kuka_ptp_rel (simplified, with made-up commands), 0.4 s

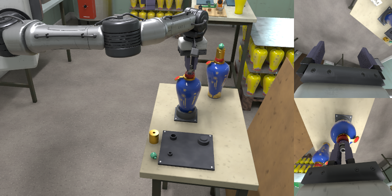R joints 98 34 -102 71 99 -85 -47, 645 -247 235, 0 0 -100, -99 11 0, 14. L joints 109 24 -93 84 107 -97 61, 557 89 379, 0 0 -100, 0 -100 0, 94. Torso joints 252. Camera 258 -1183 724, 19 82 -54, 97 -23 0

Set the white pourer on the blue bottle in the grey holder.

R: PTP_REL {A1 -0.09, A2 0.06, A3 -0.01, A4 0.16, A5 -0.06, A6 0.10, A7 0.11}
R: GRIP(28.6)
